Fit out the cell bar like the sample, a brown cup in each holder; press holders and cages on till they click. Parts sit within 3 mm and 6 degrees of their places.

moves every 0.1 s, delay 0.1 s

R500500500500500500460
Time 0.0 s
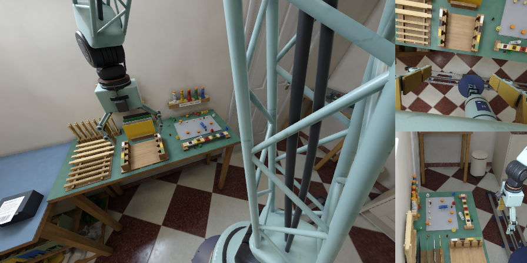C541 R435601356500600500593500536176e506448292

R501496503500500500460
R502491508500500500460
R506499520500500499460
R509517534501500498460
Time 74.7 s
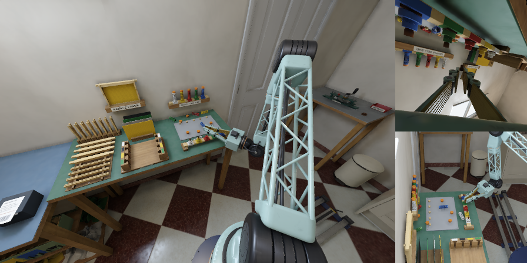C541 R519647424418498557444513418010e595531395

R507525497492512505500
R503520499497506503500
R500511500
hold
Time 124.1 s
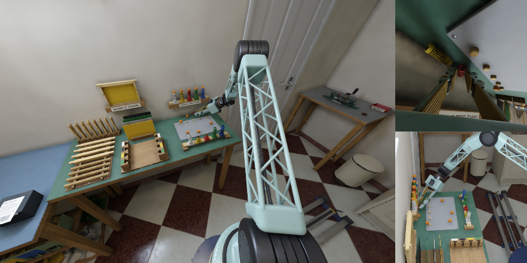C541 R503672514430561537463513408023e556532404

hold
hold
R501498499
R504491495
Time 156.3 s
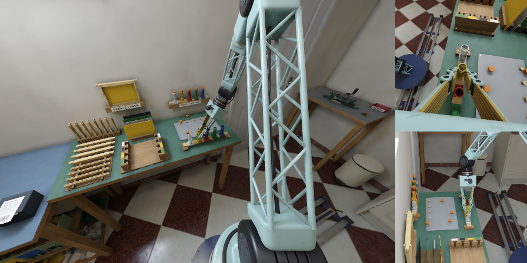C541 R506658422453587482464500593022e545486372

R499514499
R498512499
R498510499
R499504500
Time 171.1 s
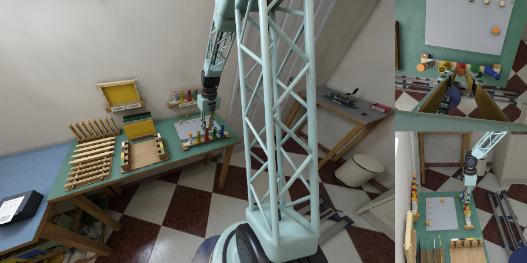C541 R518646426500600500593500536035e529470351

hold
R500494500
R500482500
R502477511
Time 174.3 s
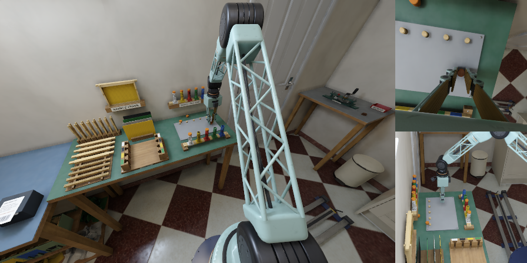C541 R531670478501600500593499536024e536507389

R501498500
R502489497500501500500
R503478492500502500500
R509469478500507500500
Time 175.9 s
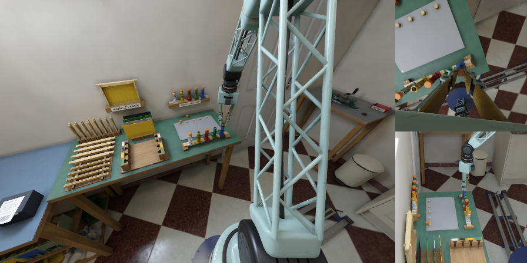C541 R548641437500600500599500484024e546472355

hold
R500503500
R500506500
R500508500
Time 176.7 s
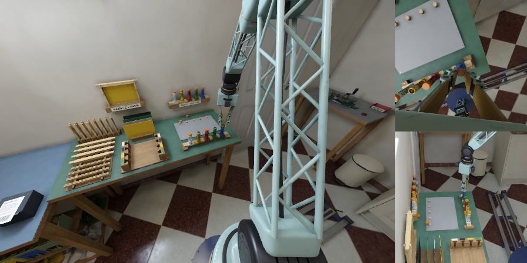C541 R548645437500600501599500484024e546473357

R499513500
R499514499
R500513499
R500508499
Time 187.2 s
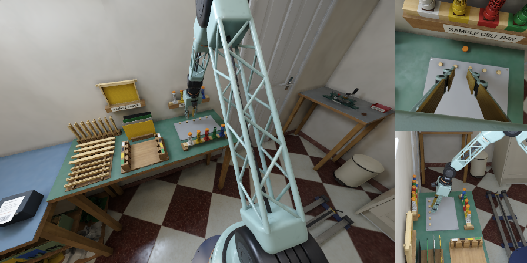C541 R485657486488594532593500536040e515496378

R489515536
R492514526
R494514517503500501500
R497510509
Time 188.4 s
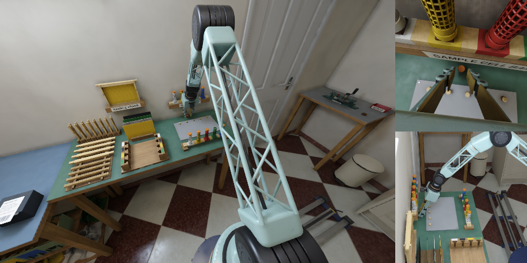C541 R480669503486592538593500536040e512510388

R498509504
R499506503501500500474
R500502501
hold
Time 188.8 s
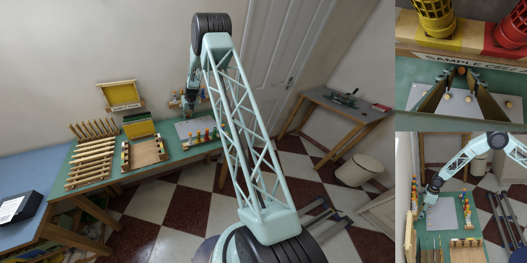C541 R479672504486591538593500536040e511513390

hold
hold
hold
R500498499
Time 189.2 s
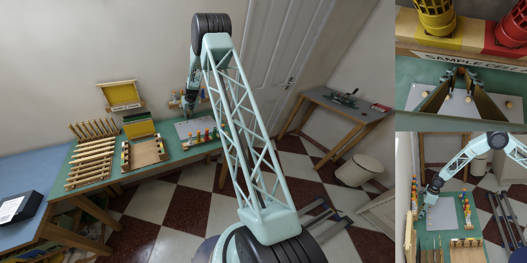C541 R479673504486591538593500536024e511513390

R504490494
R509481486
R519476472500498500500
R528477460499497500500
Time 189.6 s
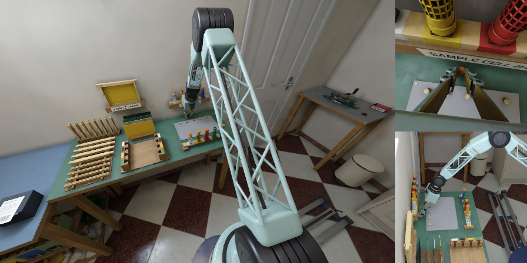C541 R481668501486591539593499536024e513508387

R535479453498494500500
R538480451497492500500
R538481450496491500500
R538480450496491500500
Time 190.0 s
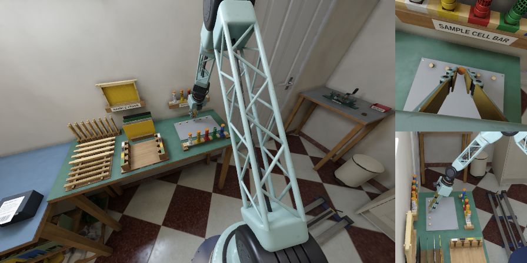C541 R495659483483590539590498543024e523491375

R538480450497491500500
R538481450497491500500
R538481449498491500500
R538482449498491500500
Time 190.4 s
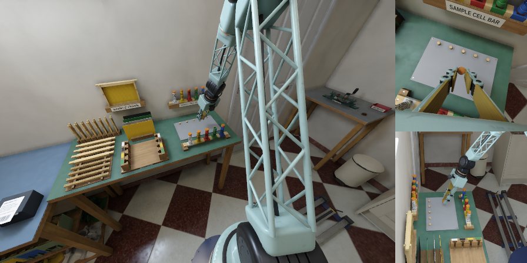C541 R511649461478591536584499554024e535477362

R537483450497492500500
R535485453497493500500
R530490460497495500500
R524496467498497499500
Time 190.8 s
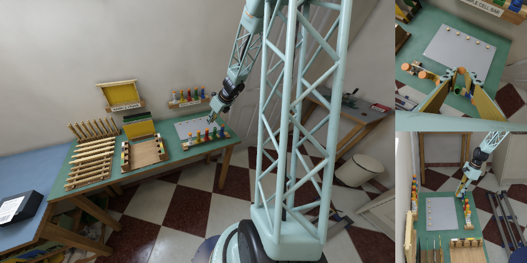C541 R527641440474591533577499563024e547466347

R516504478498498499500
R510509487
R505508494
hold
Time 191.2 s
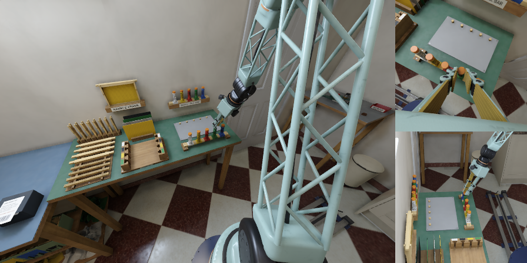C541 R534641430473591532575500566024e551463342

hold
hold
hold
R500503500
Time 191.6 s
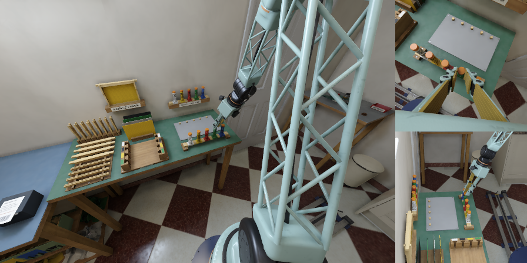C541 R535642429473591531575500566024e552464343

R500506500
R501508500
R501508500
R500509501
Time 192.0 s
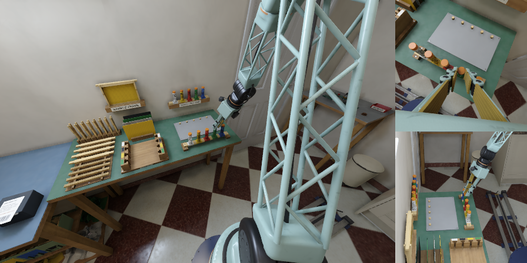C541 R535645429473591531575500566024e552465345

R499510501
R499511501
R499512501
hold
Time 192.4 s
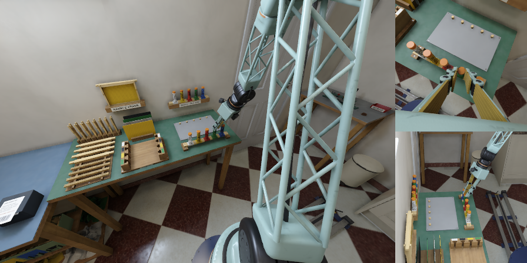C541 R535646430473591532575500566024e552466347

hold
R499507500
R500503499
R500502499
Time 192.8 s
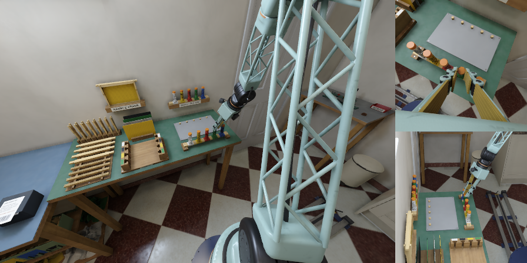C541 R535646430472591532575500566024e553466346

hold
hold
R500502500499500500511
hold
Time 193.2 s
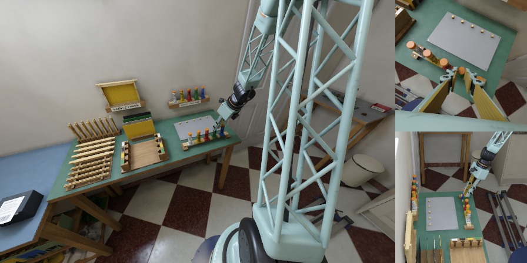C541 R535646429473591531575500566024e552466346

hold
hold
R500498500
R500490501
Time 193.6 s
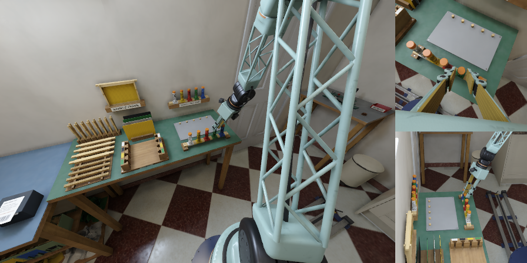C541 R535646429473591530575501566035e552466346

R498481504
R493475516
R488476530500500500525
R485478538
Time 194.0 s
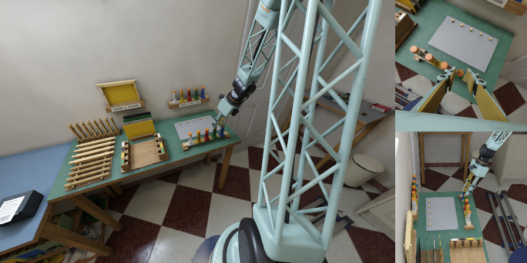C541 R533638434473591531576500566035e550463342

R485479538
R487481532
R489484526
R492488518
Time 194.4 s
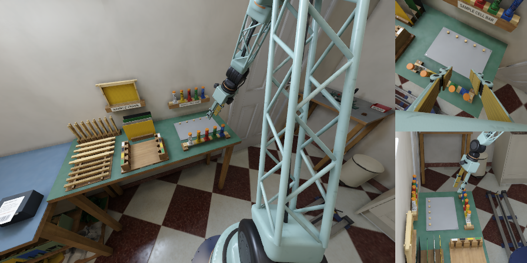C541 R527629449473592529575501566060e547465344

R495492512
R498495506
hold
hold
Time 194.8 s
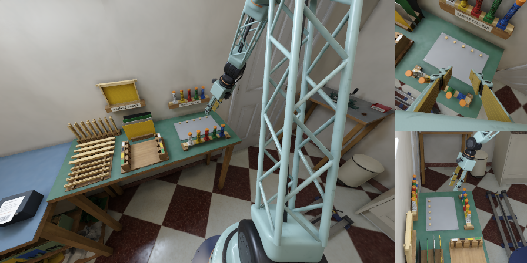C541 R526626453473592530575500566060e546465345

hold
hold
hold
hold
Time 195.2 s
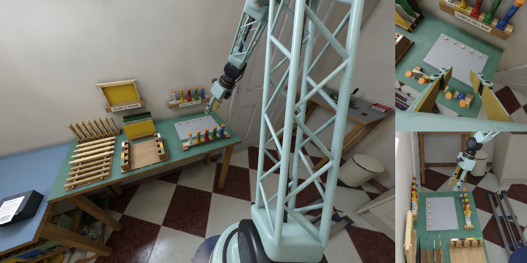C541 R526626453473591531575500566060e546465345

hold
hold
hold
hold
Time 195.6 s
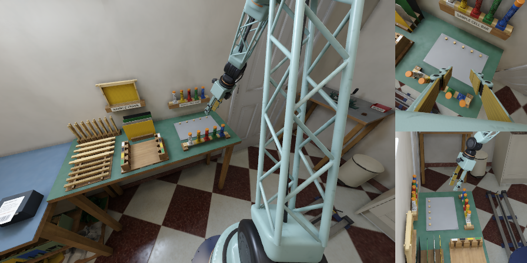C541 R526626453473591531575500566060e546465345

hold
hold
hold
hold
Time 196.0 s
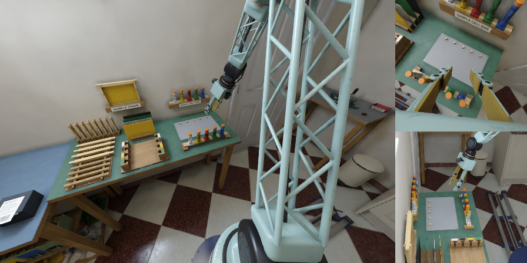C541 R526626453473591531575500566060e546465345

done
